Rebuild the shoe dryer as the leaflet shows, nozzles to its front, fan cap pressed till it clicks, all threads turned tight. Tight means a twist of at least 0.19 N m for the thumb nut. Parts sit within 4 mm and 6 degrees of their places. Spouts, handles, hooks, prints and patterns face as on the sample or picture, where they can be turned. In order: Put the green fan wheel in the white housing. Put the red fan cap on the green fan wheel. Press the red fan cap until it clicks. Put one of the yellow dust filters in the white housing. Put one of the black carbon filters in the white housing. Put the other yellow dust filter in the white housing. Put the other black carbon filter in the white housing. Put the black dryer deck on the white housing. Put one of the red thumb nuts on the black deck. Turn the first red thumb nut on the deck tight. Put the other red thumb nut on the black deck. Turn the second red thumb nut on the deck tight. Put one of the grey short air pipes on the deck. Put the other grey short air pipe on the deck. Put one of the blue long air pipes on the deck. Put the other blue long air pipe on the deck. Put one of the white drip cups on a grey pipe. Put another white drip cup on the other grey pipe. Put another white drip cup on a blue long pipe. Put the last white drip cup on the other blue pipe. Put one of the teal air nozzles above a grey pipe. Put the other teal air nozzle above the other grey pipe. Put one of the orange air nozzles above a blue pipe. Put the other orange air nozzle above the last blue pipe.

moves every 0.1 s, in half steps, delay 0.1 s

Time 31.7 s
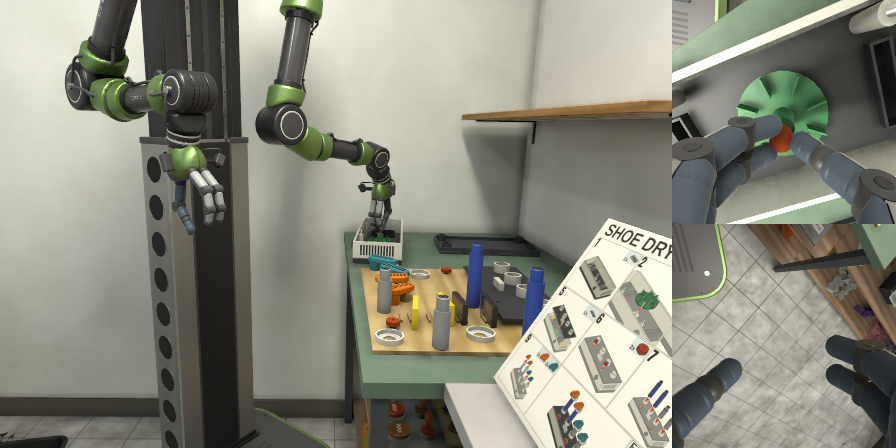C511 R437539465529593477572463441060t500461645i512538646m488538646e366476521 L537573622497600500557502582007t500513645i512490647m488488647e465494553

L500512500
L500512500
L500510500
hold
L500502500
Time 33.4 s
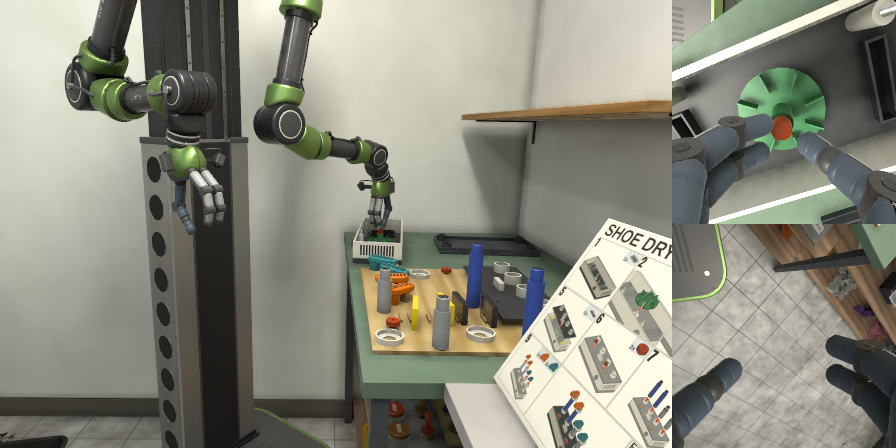C511 R437539465529593477572463441060t500461645i512538646m488538646e366476521 L537570622500600500557499582018t500518646i512483647m488483647e464494552

hold
L501502501t500495500i500506500m500506500
L500502503
L500502503t500495500m500506500
L499502501t500495500i500506500m500506500
L500502500t500495500i500506500m500506500
L500504500t500495500i500506500m500506500
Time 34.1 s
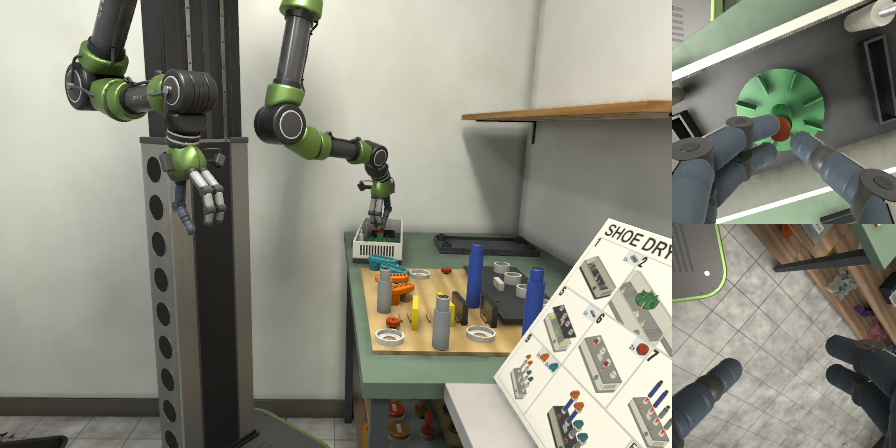C511 R437539465529593477572463441060t500461645i512538646m488538646e366476521 L537571622500600500557500582005t500512646i512490647m488490647e464494552

L500510500t500495500i500505499m500505499
L500518500t500497499
L500526500t500490495i500509496m500509496
L500534500t500483490i500514493m500514493
L500538500t500479487i500518491m500517492
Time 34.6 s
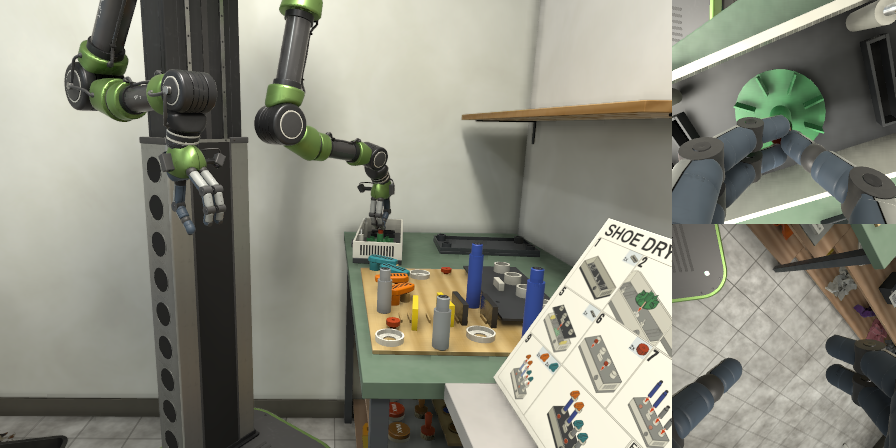C511 R436539465529593477572463441060t500461645i512538646m488538646e366475521 L537573622501600501557499582000t500505644i512497645m488498644e465494553

L500538497t500484491i500512494m500511495
Lt500487494i500511495m500509497
L495534493m500509497
Lt500487494i500511495
Lt500486493i500512494m500510496
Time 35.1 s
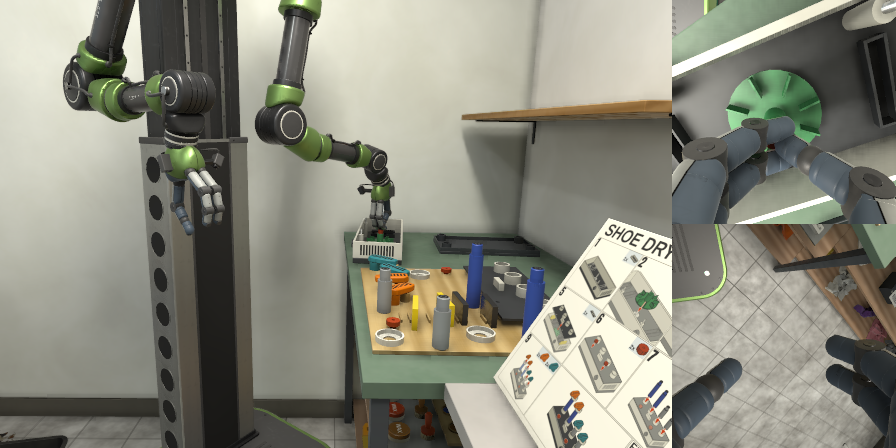C511 R436539465529593477572463441060t500461645i512538646m488538646e366475521 L537574623502600502557498582000t500503642i512499645m488501643e465494553

hold
Lt500484492i500513493m500511495
hold
Lt500483491i500514493m500512495
L495524493t500487493i500511494m500509496
L497510492t500501499i500497499m500495501
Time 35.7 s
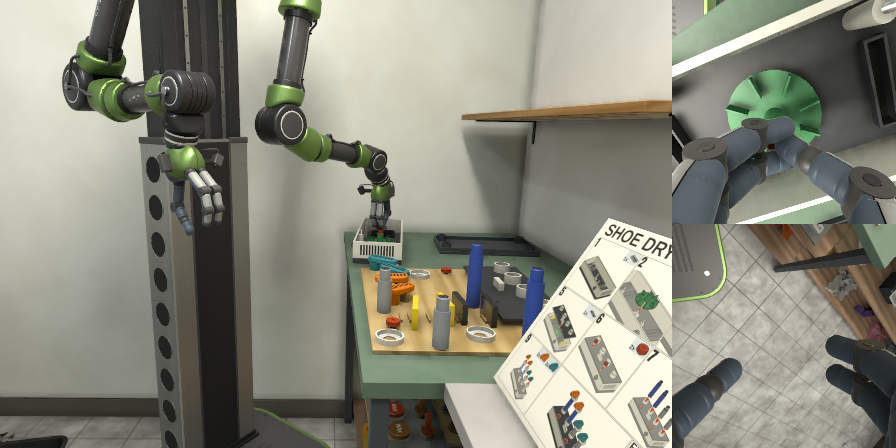C511 R436539465529593477572463441060t500461645i512538646m488538646e366476521 L537574623502600502557498582000t500502642i512499645m488501643e465494553

L495492493t500518503i500486501m500481503
L497474494t500523504i500480502m500474504
L498464496t500520503i500477503m500471505
L497464494i500477502m500474503
L498474496i500489501m500491501
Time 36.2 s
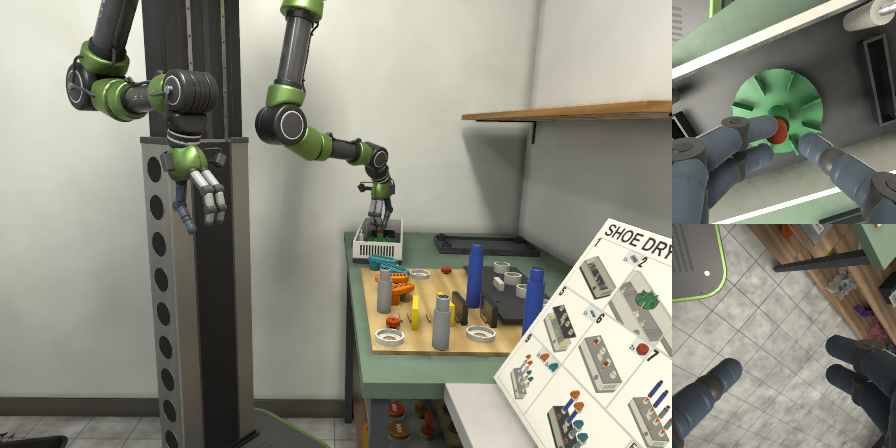C511 R437539465529593477572463441060t500461645i512538646m488538646e366476521 L537570622500600500557499582028t500524645i512480646m488477646e464494552

Li500496500m500499500
Li500501500
Li500502500m500503500
hold
hold
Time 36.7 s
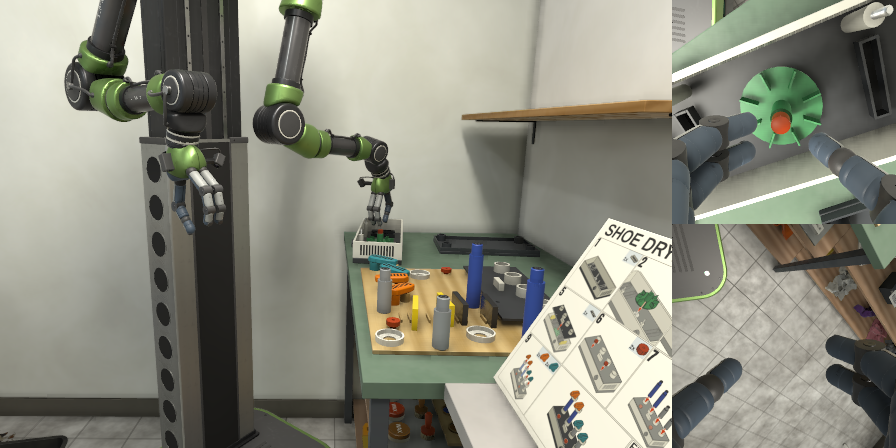C511 R437539465529593477572463441060t500461645i512538646m488538646e366476521 L537568622500600500557500582036t500527645i512473646m488473646e463494552

L499512499t500497500i500504500m500504500
L499524499t500496500i500505500m500505500
L499536499t500496500
L499538499t500496500i500505500m500505500
L499532499t500496500i500505500m500505500
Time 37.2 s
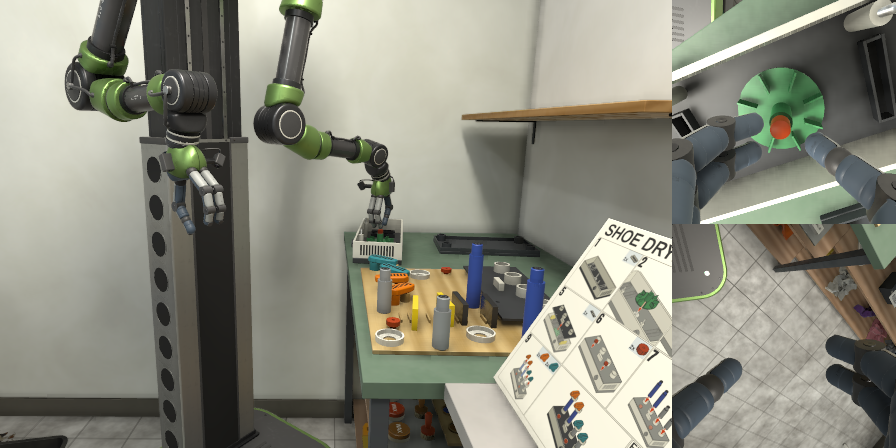C511 R437539465529593477572463441060t500461645i512538646m488538646e366476521 L537572622500600500557500582028t500523645i512478646m488478646e464494552

L500524500t500496500
L500514500
Lt500490497i500507498m500507498
Lt500498500i500502500m500502500
Lt500492497i500507498m500507498
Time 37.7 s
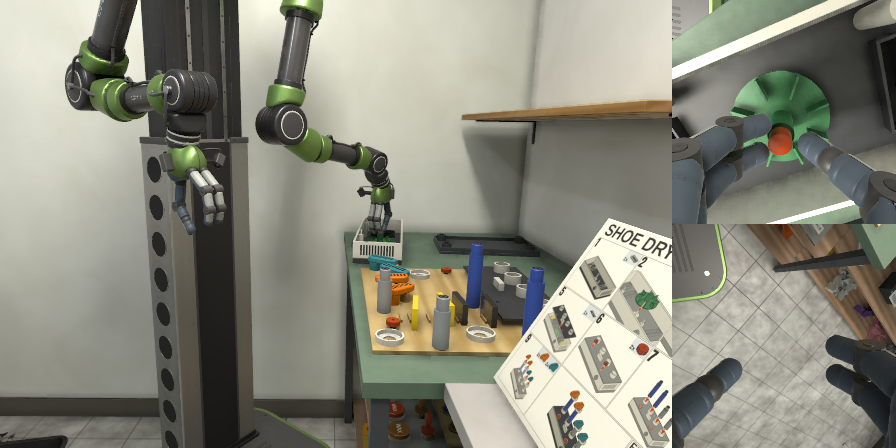C511 R437539465529593477572463441060t500461645i512538646m488538646e366476521 L537576622500600500557500582013t500515644i512485646m488485646e465494553

Lt500504502i500498501m500498501
hold
Li500500501
Li500504501
hold
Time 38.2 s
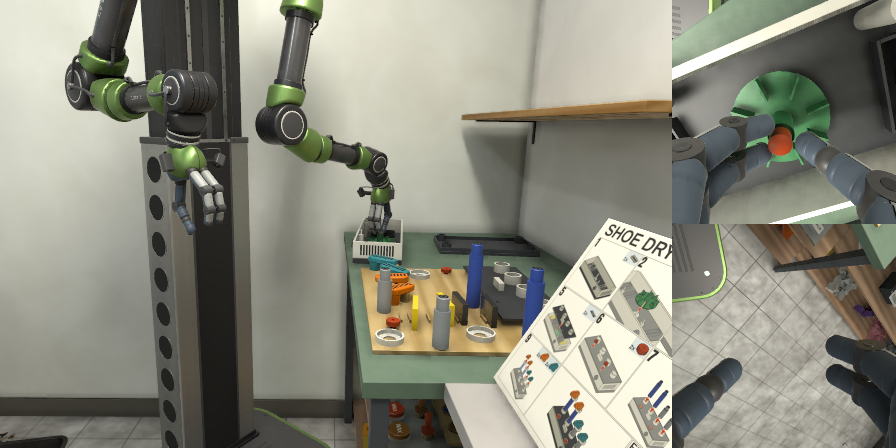C511 R437539465529593477572463441060t500461645i512538646m488538646e366476521 L537576622500600500557500582016t500518646i512485646m488484646e465494553

L500500500i500505500
Li500506500
Li500506500
Lt500498499i500501499m500501500
Lt500496499i500502499m500502500
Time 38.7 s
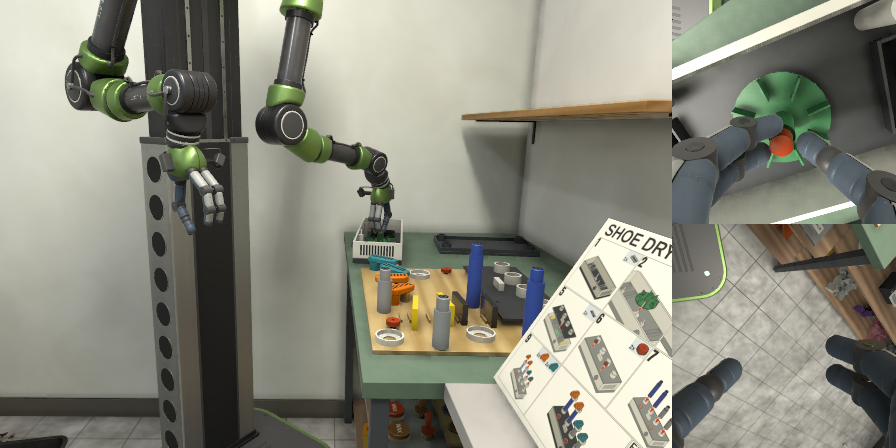C511 R437539465529593477572463441060t500461645i512538646m488538646e366475521 L537576622500600500557500582013t500518646i512491648m488484646e465494553

Li500502498
Li500502499
hold
Lm500501500
Lt500499500i500503499
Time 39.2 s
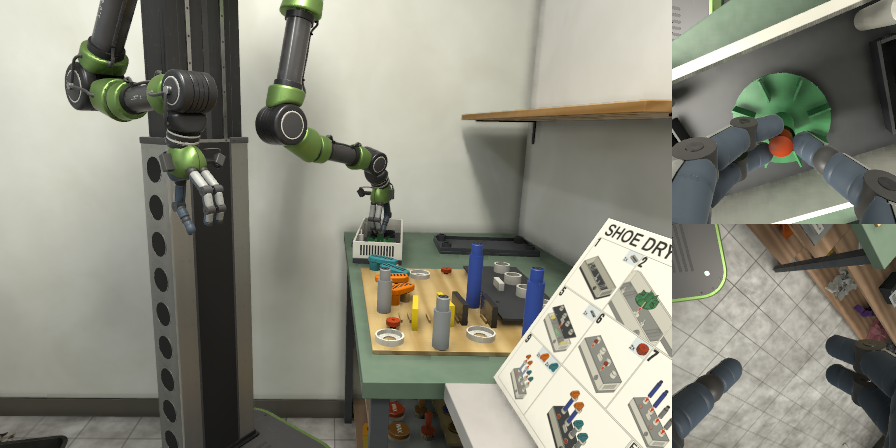C511 R437539465529593477572463441060t500461645i512538646m488538646e366476521 L537576622500600500557500582009t500515645i512491647m488486646e465494553

hold
hold
Lm500501499
Lt500498499
hold
Lm500501500
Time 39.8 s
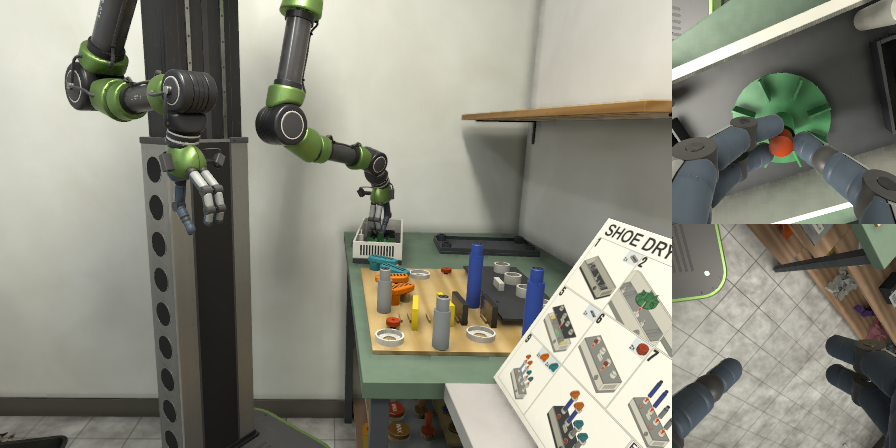C511 R437539465529593477572463441060t500461645i512538646m488538646e366476521 L537576622500600500557500582009t500514645i512491647m488486646e465494553

Lt500499500
hold
L500498500
L500496500
hold
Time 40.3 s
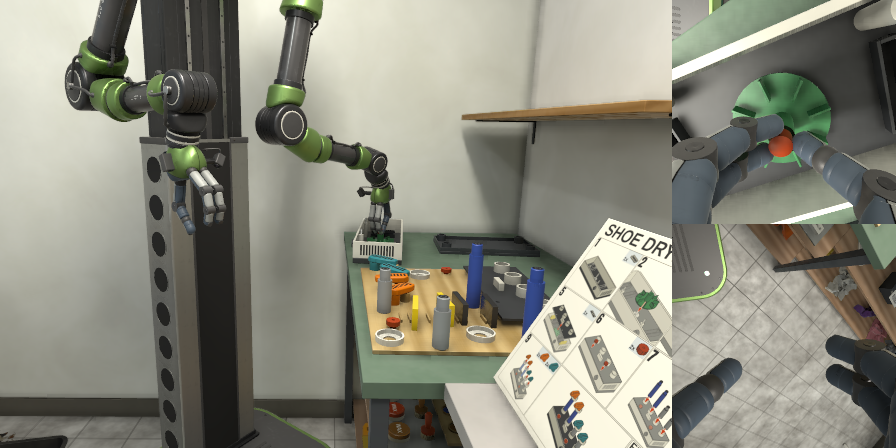C511 R437539465529593477572463441060t500461645i512538646m488538646e366476521 L537576622500600500557500582009t500514645i512491647m488486646e465494553

L500496500
hold
hold
hold
L501494499
L501490499
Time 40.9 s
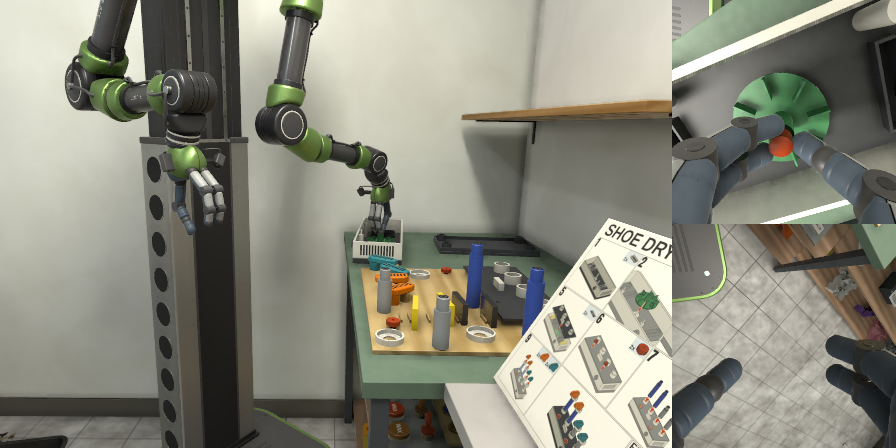C511 R437539465529593477572463441060t500461645i512538646m488538646e366476521 L537575622500600500557500582009t500514645i512491647m488486646e465494553

L500486500
L500484500
L500486500t500498499
L500488500
hold
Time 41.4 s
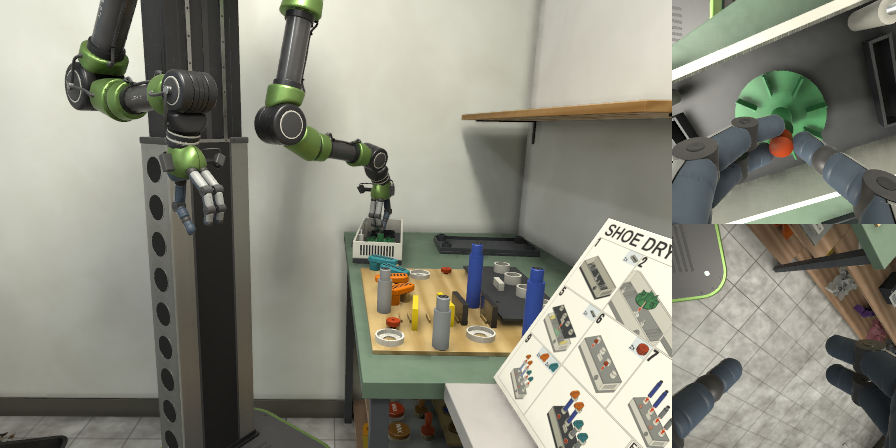C511 R437539465529593477572463441060t500461645i512538646m488538646e366476521 L537572622501600500557499582008t500514645i512492647m488486646e464494552

hold
hold
hold
L500506500499500504500
L499510499498500509500
L500512500
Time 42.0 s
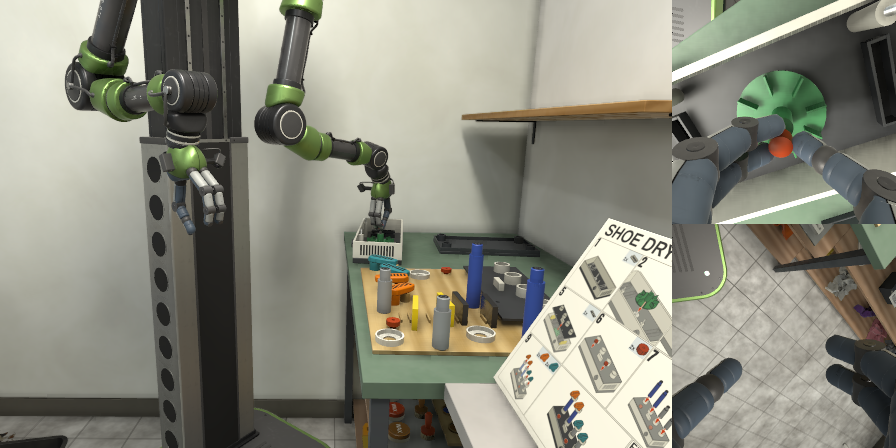C511 R437539465529593477572463441060t500461645i512538646m488538646e366476521 L537572622499600500557501582008t500514645i512492647m488486646e465494553

L500510500
L500510500
L500510500
L500512500
L500512500
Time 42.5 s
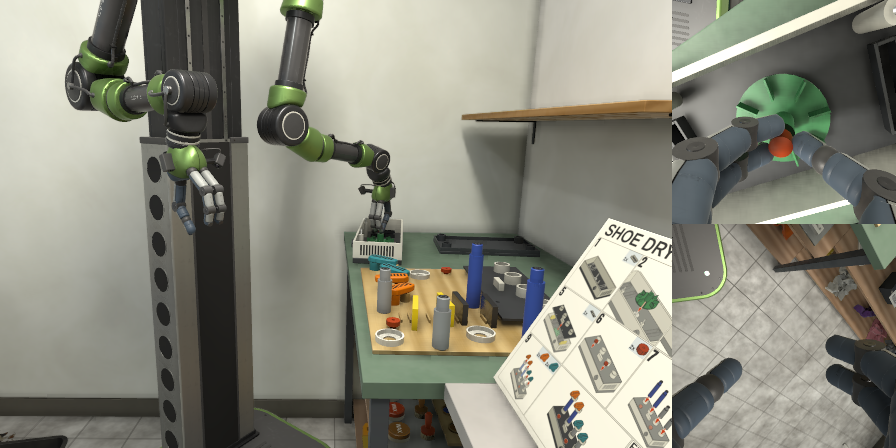C511 R437539465529593477572463441060t500461645i512538646m488538646e366476521 L537575622497600499557503582008t500514645i512492647m488486646e466495554

L499510499
hold
L500502500
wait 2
Lt500499500i500501500
L500496500t500501500i500500501m500501500
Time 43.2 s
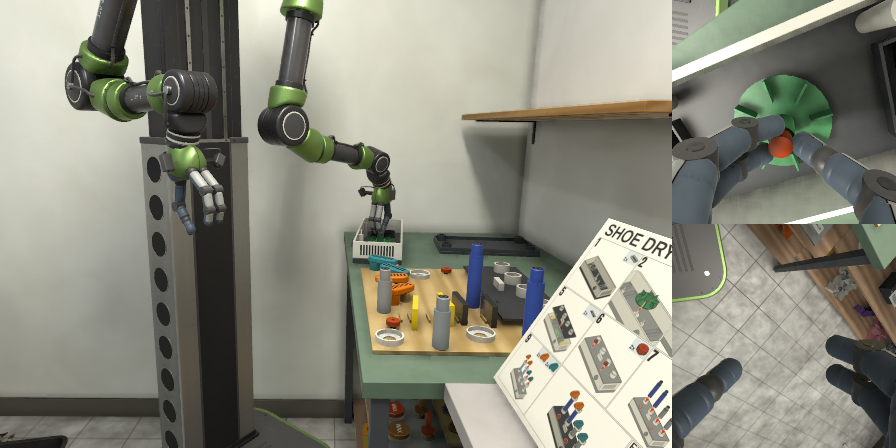C511 R437539465529593477572463441060t500461645i512538646m488538646e366475521 L536576622497600499557503582008t500514645i512492647m488486646e466495554

L500484500501500496500t500502500i500498500m500498500
L499474499501500493500t500503500i500497500m500497500
L499470499t500503500i500496499m500496500
L499472499501500496500t500502500i500494500m500498500
Li500493500
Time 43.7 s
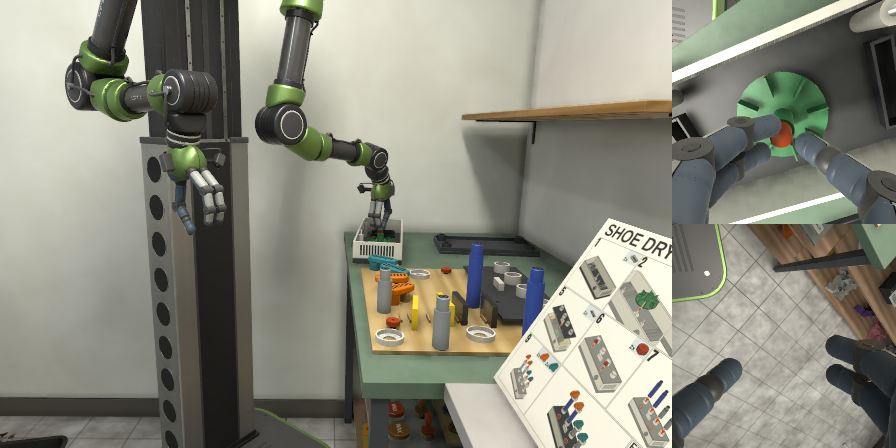C511 R437539465529593477572463441060t500461645i512538646m488538646e366476521 L536572622500600500557500582015t500518645i512488647m488483646e464494552

Li500495500
L500498500t500501501
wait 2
L501500501t500495500i500505500m500505500
L504502501
Lt500495500i500505500
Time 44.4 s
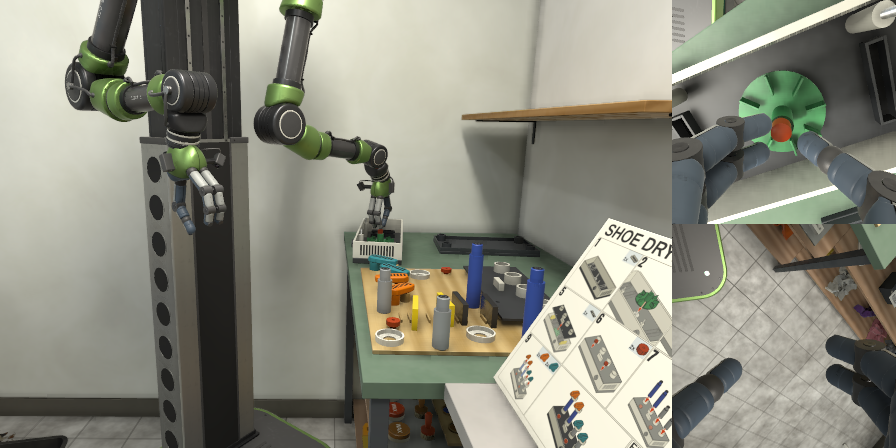C511 R437539465529593477572463441060t500461645i512538646m488538646e366476521 L537571622500600500557500582015t500517646i512485647m488485647e464494552

Lt500495500i500505500m500505500
L500502500t500495500i500505500m500505500
L500504500t500495500i500505500m500505500
L500510500t500495500i500505500m500505500
L500518500t500495500i500505500m500505500
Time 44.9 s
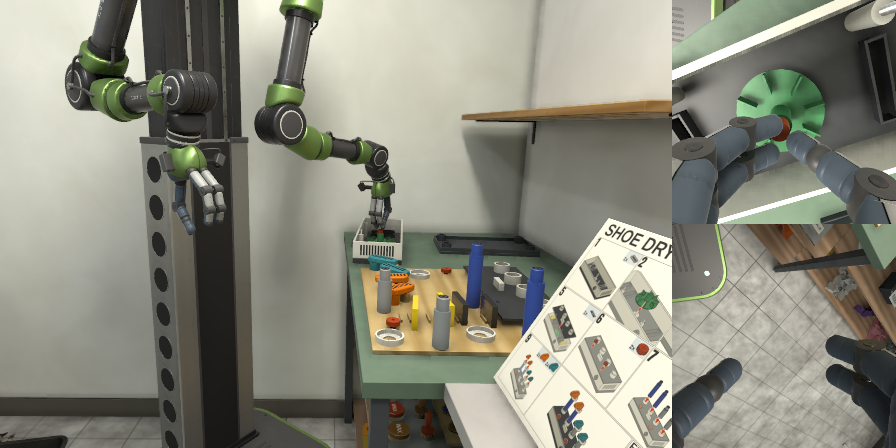C511 R437539465529593477572463441060t500461645i512538646m488538646e366476521 L537571622500600500557500582002t500510646i512491647m488491647e464494552

L500528500t500494497i500505498m500504498
L500538500t500487493i500511495m500511495
L500546500t500480488i500516492m500515493
L499546499t500480489
L496544496t500481489i500513494m500513494
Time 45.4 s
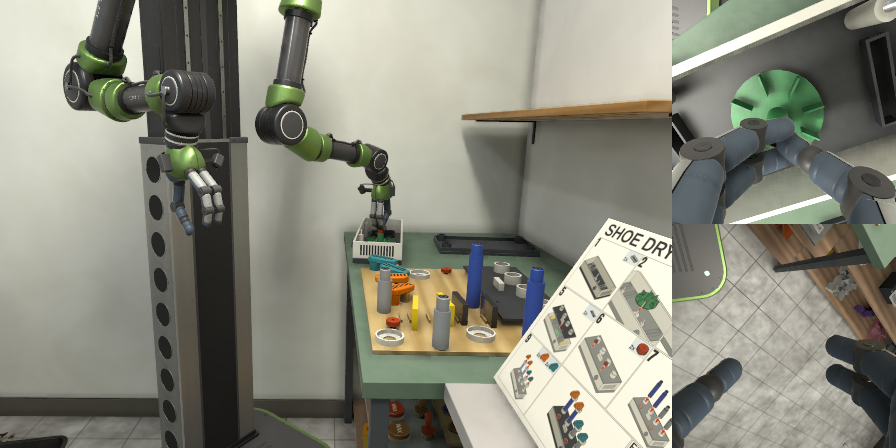C511 R436539465529593477572463441060t500461645i512538646m488538646e366475521 L537574623501600501557498582000t500503643i512499644m488499643e465494553

L494544492t500483491
hold
Lt500486494
hold
hold
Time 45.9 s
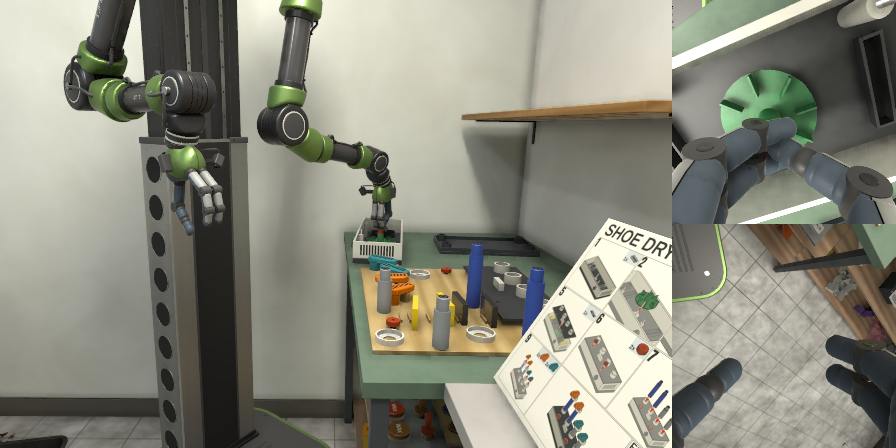C511 R436539465529593477572463441060t500461645i512538646m488538646e366475521 L538575624502600502557498582000t500497639i512500643m488500643e466495554

L488522486t500490496i500510495m500510495
L488508486t500502502i500500499m500499500
L488492486t500515505i500487502m500487502
L491478489t500519505i500484503m500483503
L492474490t500520506i500482504m500482504
L495472493t500516505
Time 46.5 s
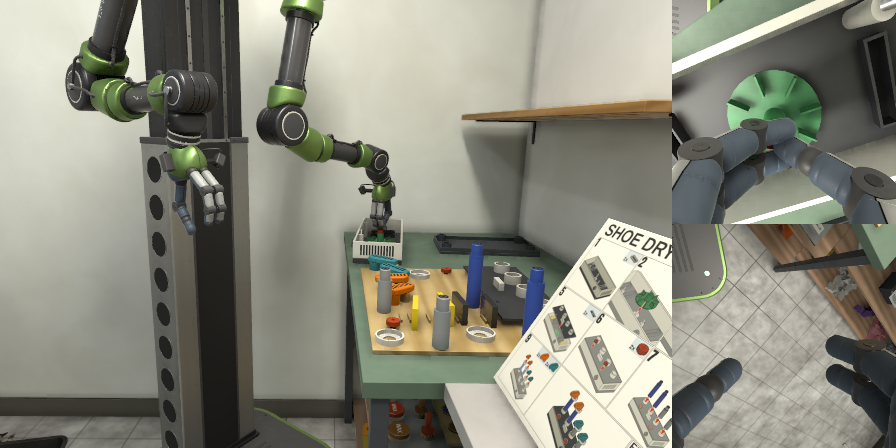C511 R437539465529593476572463441060t500461645i512538646m488538646e366476521 L537573623500600500557500582000t500509643i512493644m488493644e464494552

Lt500505502i500492502
Lt500501500i500498500
L500498500
hold
hold
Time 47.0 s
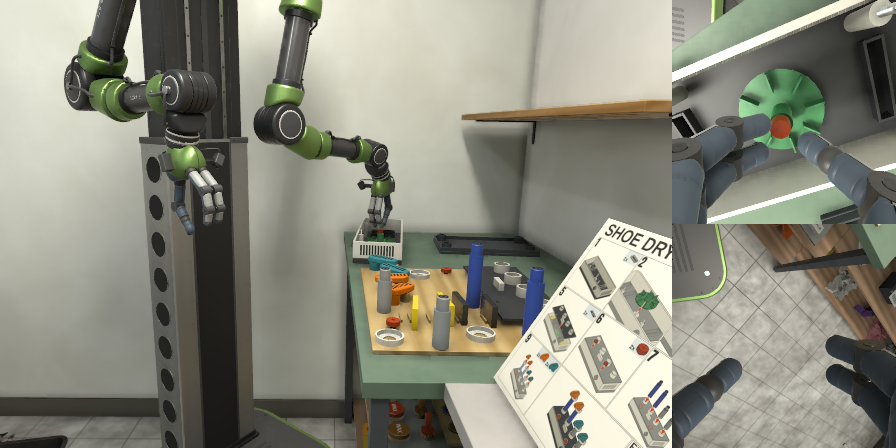C511 R437539465529593477572463441060t500461645i512538646m488538646e366476521 L537570622500600500557500582019t500519645i512483646m488482646e464494552

hold
L497508500t500498500i500501500m500501500
L496516499t500494498i500503499m500504499
L496524499t500498500i500501500m500501500
L499528499t500501500
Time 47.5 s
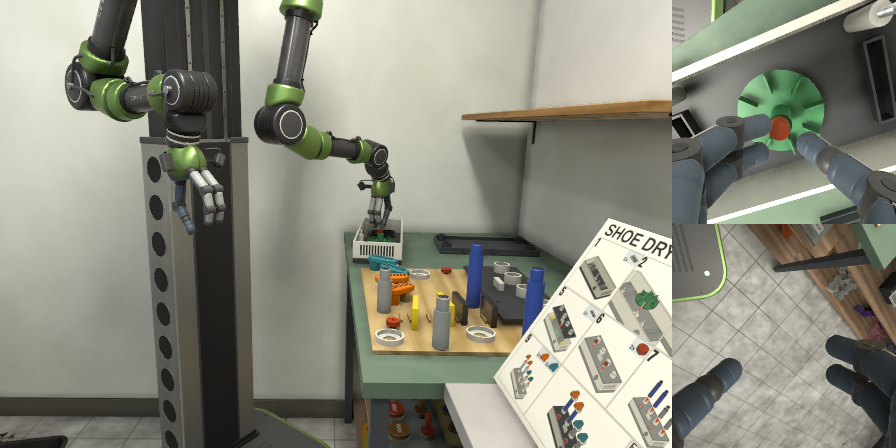C511 R437539465529593477572463441060t500461645i512538646m488538646e366476521 L537571622500600500557500582015t500516645i512484646m488484646e464494552

L500524500t500503501i500499501
L500518500
L500510500
hold
hold
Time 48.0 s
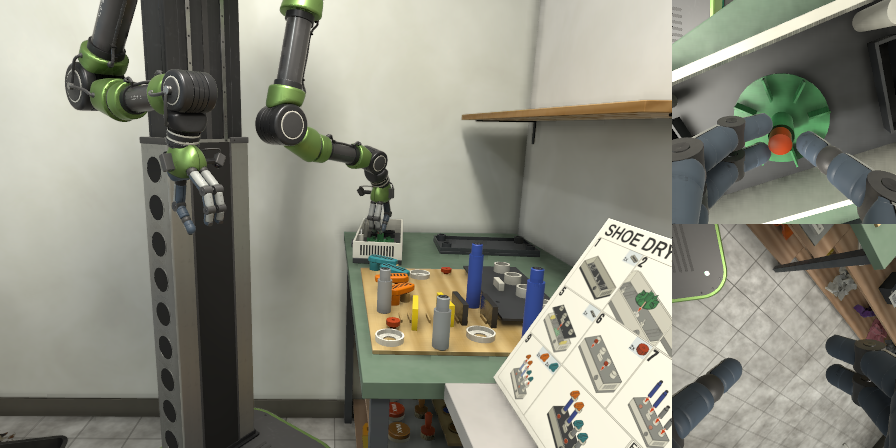C511 R437539465529593477572463441060t500461645i512538646m488538646e366476521 L536575622500600500557500582017t500518645i512483647m488484646e465494553

hold
Lt500496500i500505500m500503500
Lt500495500m500504500
Lt500495500i500506500m500504500
Lt500495500i500506500m500504500
Lt500501500i500506500m500499500
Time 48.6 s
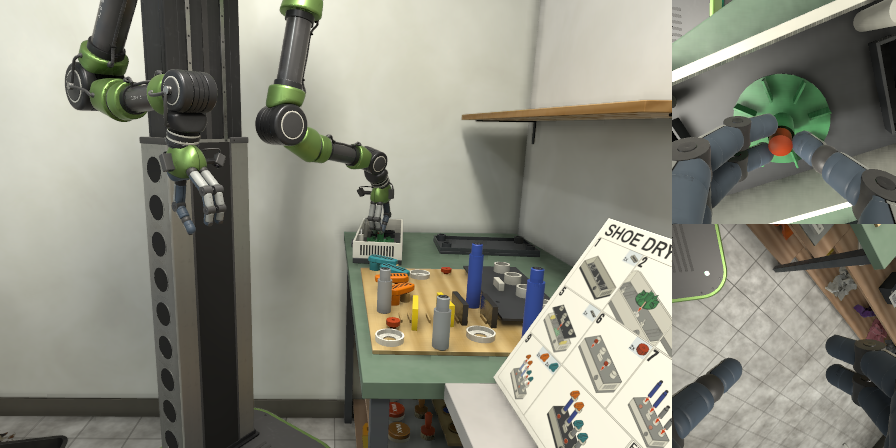C511 R437539465529593477572463441060t500461645i512538646m488538646e366475521 L536575622500600500557500582010t500514646i512488647m488486647e465494553

Lt500501500i500506500m500499500
Lt500498499i500502499m500502499
Lt500496499
hold
L500498500i500501499
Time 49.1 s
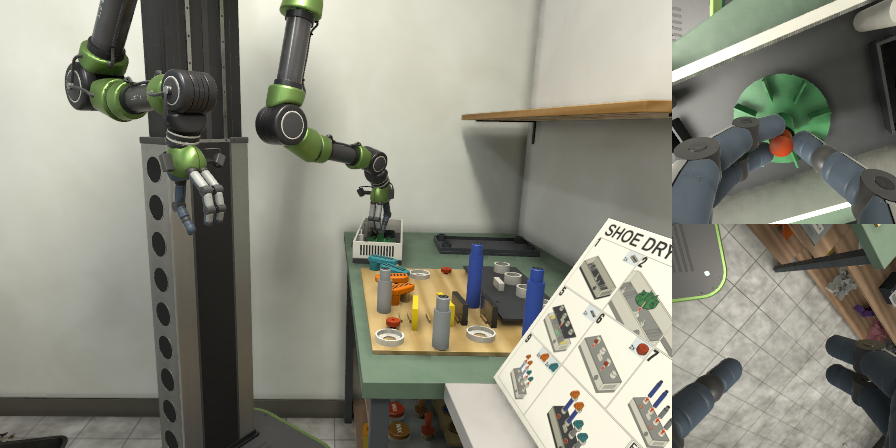C511 R437539465529593477572463441060t500461645i512538646m488538646e366476521 L536575622500600500557500582008t500514646i512491647m488486647e465494553

hold
L500496500
L499496499
L500494500
hold
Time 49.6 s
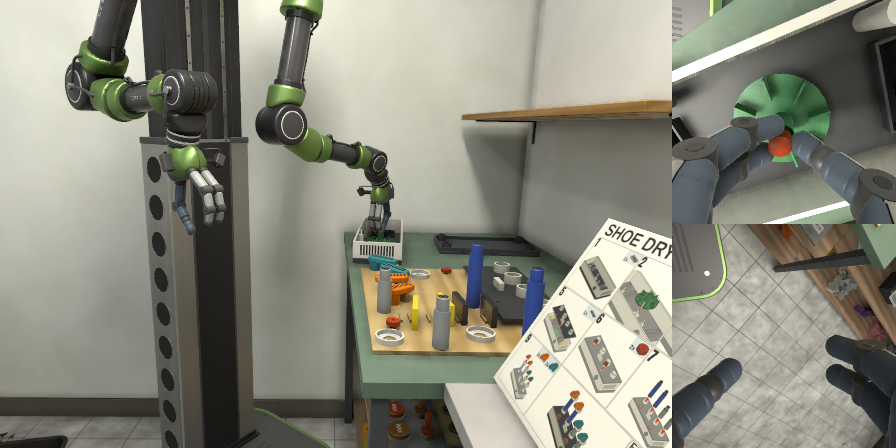C511 R437539465529593477572463441060t500461645i512538646m488538646e366476521 L536575622500600500557500582008t500513646i512491647m488486647e465494553

L500496500
hold
hold
hold
L500492500t500496498i500503499m500504499
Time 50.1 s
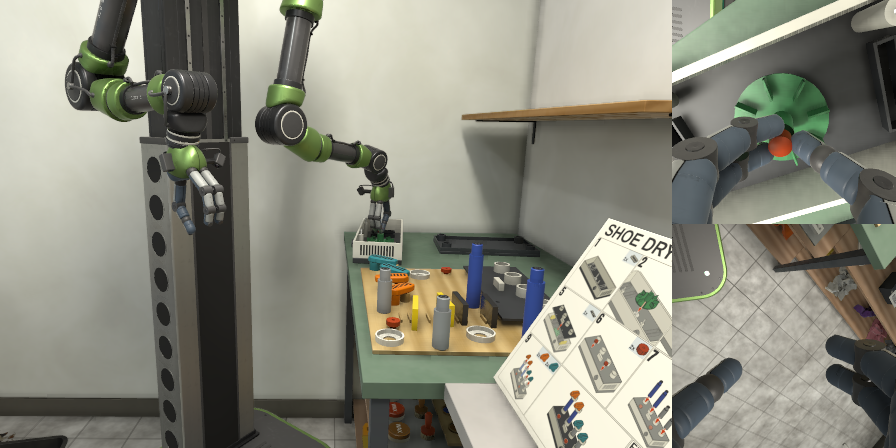C511 R437539465529593477572463441060t500461645i512538646m488538646e366476521 L536574622500600500557500582008t500513646i512491647m488486647e465494553

L500484500t500495498
L499474499
L499472499m500505499
L499474499m500505498
L500480500
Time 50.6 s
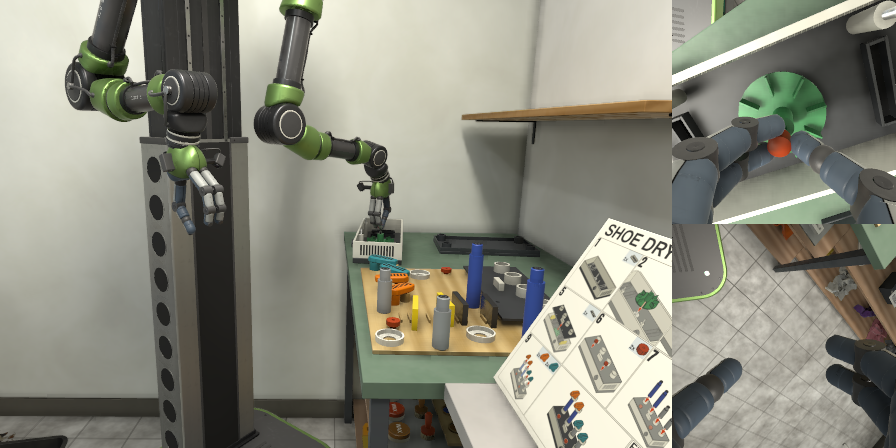C511 R437539465529593477572463441060t500461645i512538646m488538646e366476521 L536570622500600500557500582006t500513645i512492646m488486647e464494552

L500486500m500505498
hold
hold
hold
L501518501500500503500
L501532501502500507500
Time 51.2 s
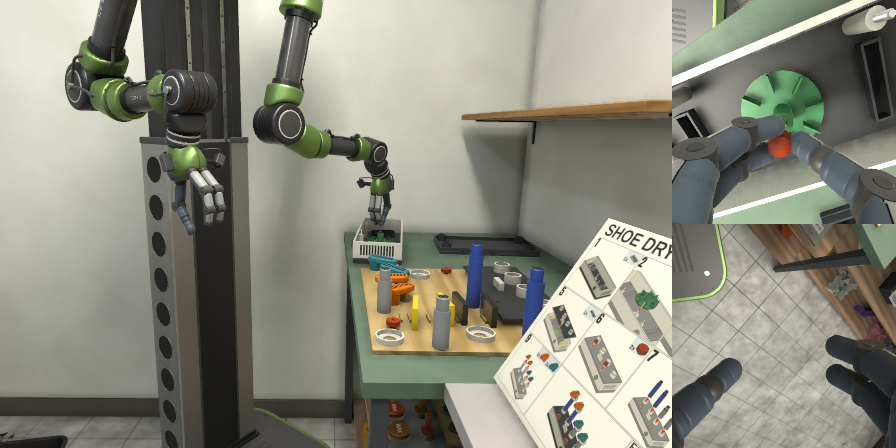C511 R437539465529593477572463441060t500461645i512538646m488538646e366475521 L536568622500600500557500582006t500513645i512492646m488487647e464494552

L501532501
L501522501
L501512501
L500512500
L500512500
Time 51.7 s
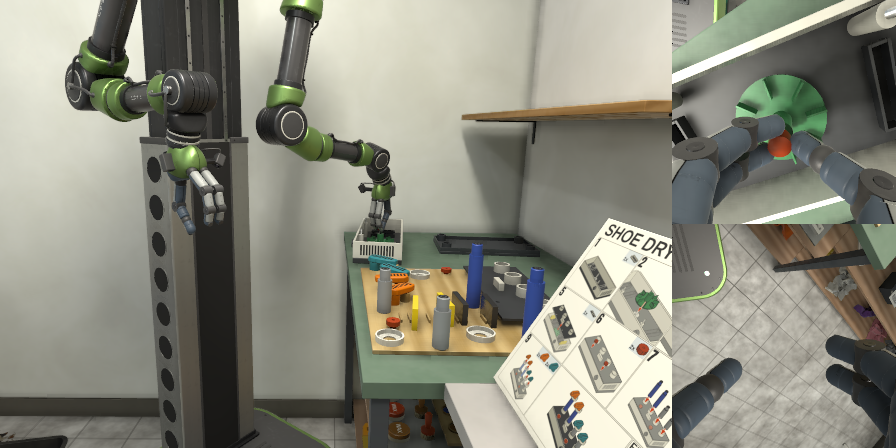C511 R437539465529593477572463441060t500461645i512538646m488538646e366476521 L536573622497600501557501582006t500513645i512492646m488487647e465494553

L500514500
hold
Lt500497499i500502499
Lm500504499
hold
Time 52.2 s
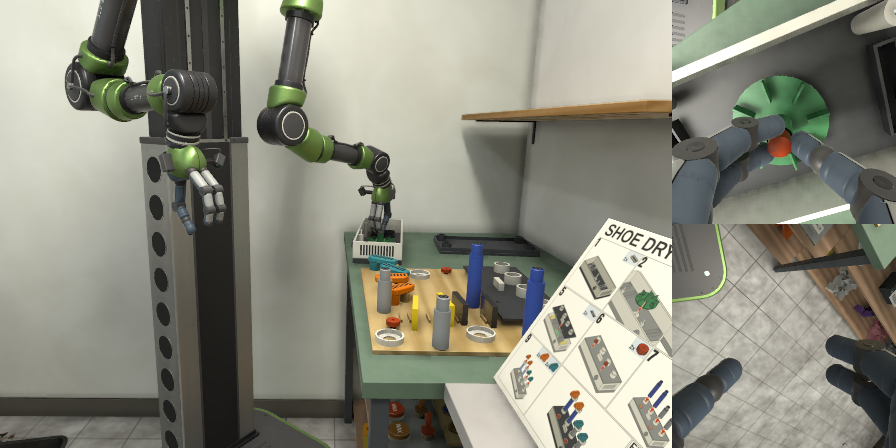C511 R437539465529593477572463441060t500461645i512538646m488538646e366475521 L537575622497600501557501582006t500513645i512492646m488487646e465495554

Lt500496499m500505498
hold
Lt500498500i500501500m500503499
L499498499t500500499i500501500m500500501
Lt500502500i500498500m500498500
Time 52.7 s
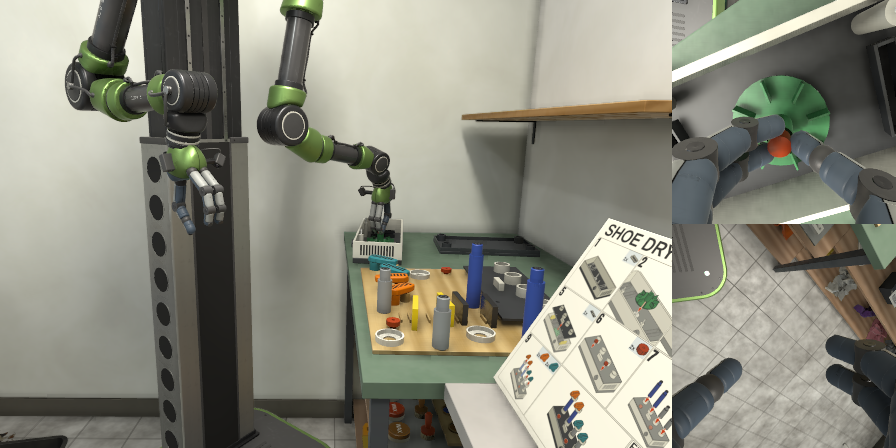C511 R437539465529593477572463441060t500461645i512538646m488538646e366476521 L537576622497600501557501582007t500513646i512492646m488486646e465495554

L500498500t500503500i500497500m500497500
L500492500500500497500t500504500i500496500m500496500
L500480500500500494500t500508500i500489500m500492500
L497470494498500493500t500513500i500483500m500487500
L494464489m500490500
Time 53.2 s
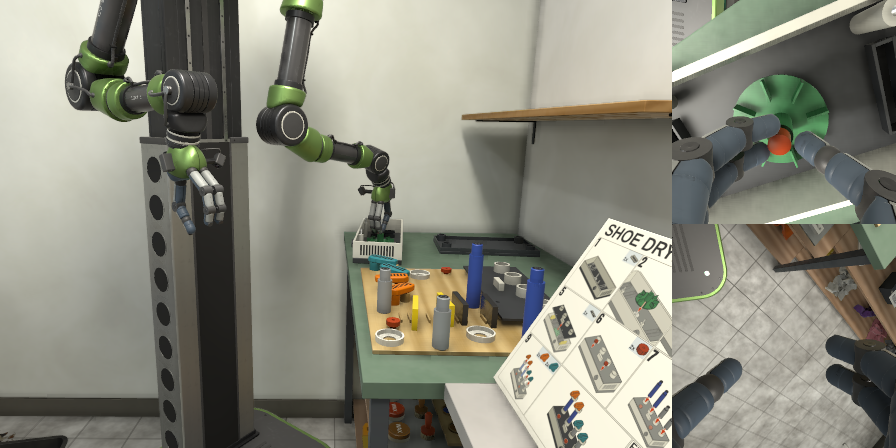C511 R437539465529593477572463441060t500461645i512538646m488538646e366476521 L537574622498600501557500582016t500518645i512487647m488482647e465494553

L486466479
L482474470t500503500
L479484467
L480492468
L488496478
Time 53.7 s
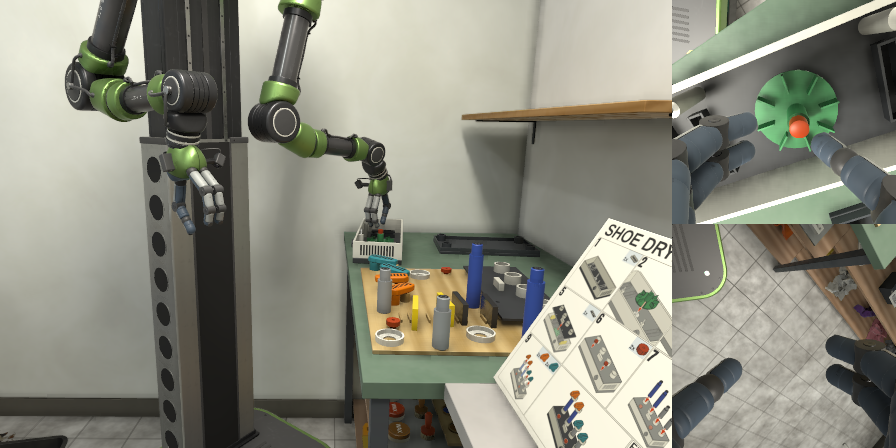C511 R437539465529593477572463441060t500461645i512538646m488538646e366476521 L534568617500600500557500582039t500529646i512472647m488472647e459492549

L492500488
L498500496
hold
hold
Lt500497501i500501501m500501500
Lt500480502i500499505m500500504
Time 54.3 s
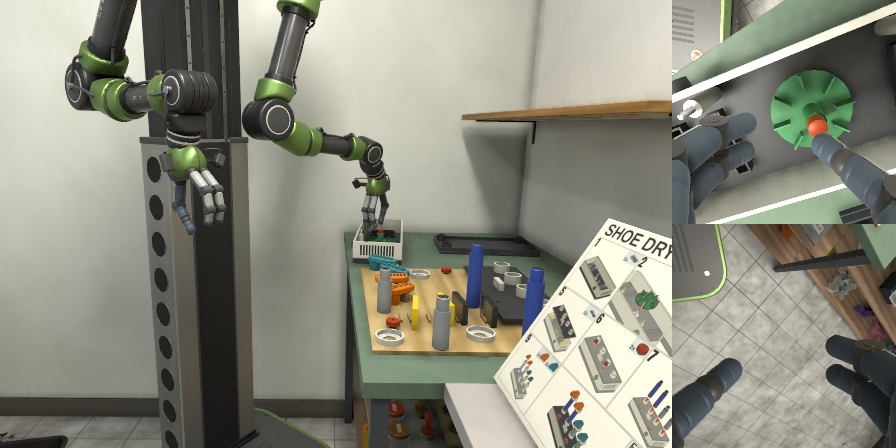C511 R437539465529593477572463441060t500461645i512538646m488538646e366476521 L532568615500600500557500582040t500529646i512472647m488472647e457491548

Lt500459499i500511507m500512507
Lt500443489i500517507m500518508
Lt500448482i500518504
hold
Lt500480487
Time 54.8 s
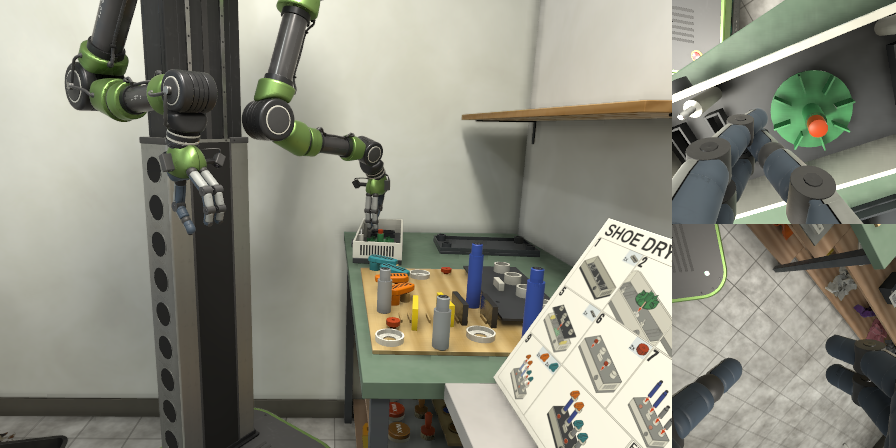C511 R437539465529593477572463441060t500461645i512538646m488538646e366476521 L532568615500600500557500582000t500479644i512478657m488477658e457491548

Lt500485490m500511499
Lt500486489i500512499
L506498505t500487490
L518496516t500485488m500512499
L531494528t500484487m500512499
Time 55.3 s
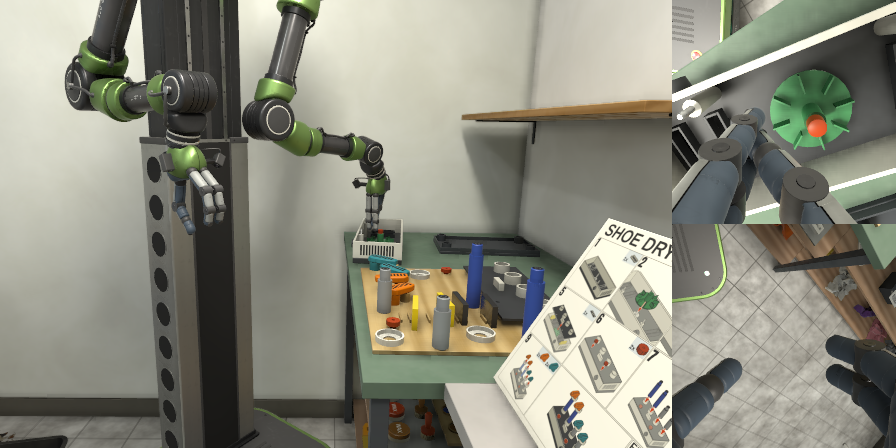C511 R437539465529593477572463441060t500461645i512538646m488538646e366476521 L533568616500600500557500582000t500481644i512478658m488477658e458492549

L544494540t500483486i500509499
L546496542t500482485
L541500538t500483486m500510499
L530504527t500482485m500509499
L518510516t500483485
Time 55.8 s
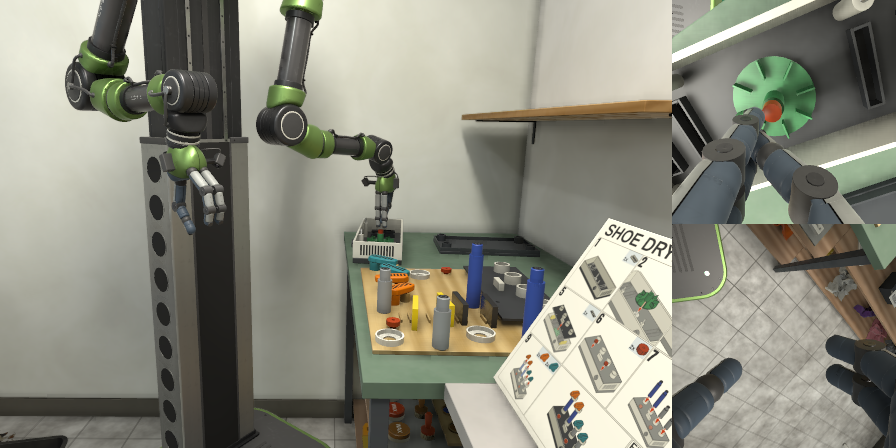C511 R437539465529593477572463441060t500461645i512538646m488538646e366476521 L541567623500600500557500582000t500480643i512477658m488477658e466495555

L507512507m500510499
L503514503t500483485
L500514500t500483485
L498516496
L497520494t500483485
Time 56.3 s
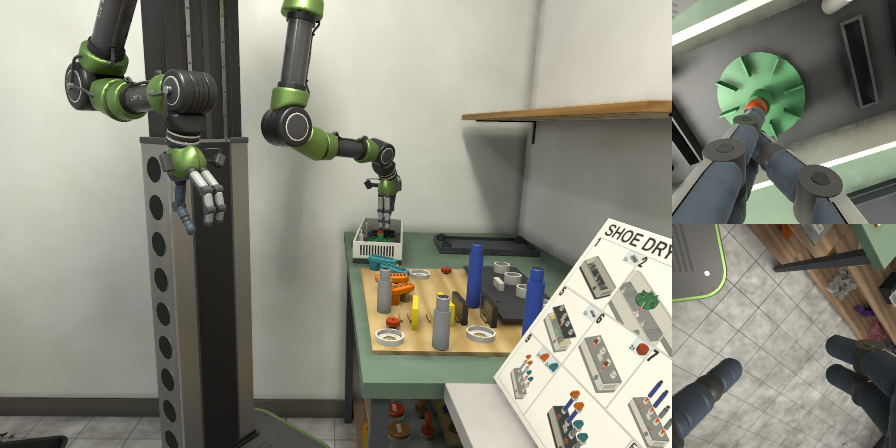C511 R437539465529593477572463441060t500461645i512538646m488538646e366475521 L542569624500600500557500582000t500480642i512477658m488477658e468495556

L494526492t500483484
L494530492i500512499m500509499
L492534490t500483484i500513498
L492536490t500483484i500514497m500508499
L494536492i500514497
